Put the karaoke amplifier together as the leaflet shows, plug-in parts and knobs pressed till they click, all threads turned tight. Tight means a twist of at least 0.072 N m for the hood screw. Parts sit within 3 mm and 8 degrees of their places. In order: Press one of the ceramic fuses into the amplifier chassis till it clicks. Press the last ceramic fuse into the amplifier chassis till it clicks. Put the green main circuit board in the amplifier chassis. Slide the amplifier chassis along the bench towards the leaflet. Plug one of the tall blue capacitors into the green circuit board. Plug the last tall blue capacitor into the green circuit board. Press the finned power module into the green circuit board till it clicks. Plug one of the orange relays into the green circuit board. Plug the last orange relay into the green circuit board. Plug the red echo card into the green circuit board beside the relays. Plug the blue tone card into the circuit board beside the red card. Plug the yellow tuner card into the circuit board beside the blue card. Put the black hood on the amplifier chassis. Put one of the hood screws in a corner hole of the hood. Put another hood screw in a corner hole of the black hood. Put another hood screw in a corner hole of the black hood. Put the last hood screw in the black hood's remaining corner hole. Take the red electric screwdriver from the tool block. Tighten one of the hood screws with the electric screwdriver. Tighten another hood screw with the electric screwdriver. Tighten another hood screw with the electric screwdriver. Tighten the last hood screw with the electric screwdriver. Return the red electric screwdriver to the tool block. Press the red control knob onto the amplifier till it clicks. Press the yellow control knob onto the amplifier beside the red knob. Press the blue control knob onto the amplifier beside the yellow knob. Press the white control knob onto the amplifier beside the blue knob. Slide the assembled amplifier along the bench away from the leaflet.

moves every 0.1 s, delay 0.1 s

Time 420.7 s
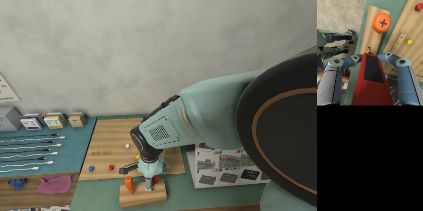C542 R495641316500600500513500599041t500473645i526515646m475514645e536518268

R504484512500506500500
R507488521500510500500
R510490527499513500500
R511490529500515500500
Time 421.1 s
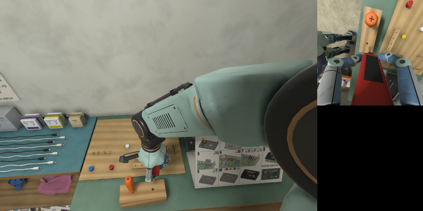C542 R497635323500600500524500597041t500473645i526515646m475514645e538518269

R511491528500514500500
R511492526500512499500m543478467
R511494527501512499500
R512496529501514500500
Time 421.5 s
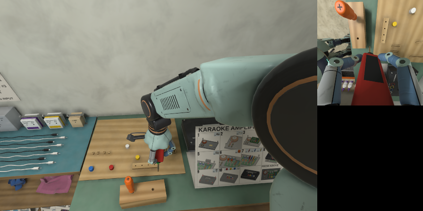C542 R502631335500600500543500590041t500473645i526515646m476514645e539520274

R515496536500516500500
R518495543500519500500
R519496545500519499500
R518497542500518499500
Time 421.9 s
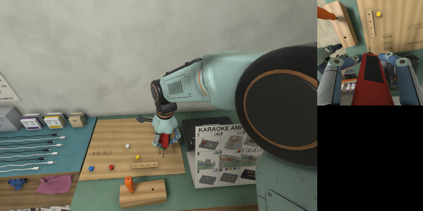C542 R509630352500600499565501576041t500473645i526515646m476515645e539525284

R517497538501516499500
R516498533501514499500
R515498527500511500500
R514499523500508500500t500533481i456475464
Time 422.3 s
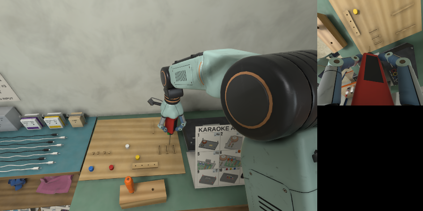C542 R516629368500600499581500559041t500473645i526515646m476515645e540532294

R514499519501506499500
R513499515501505499500
R515499513500504500500
R517499512500504500500
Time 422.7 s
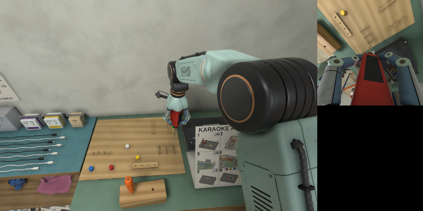C542 R523629376501600499586500551041t500473645i526515646m476514645e542536298

R518499510500504499500
R517499508500503499500
R517500506500503500500
R517499504
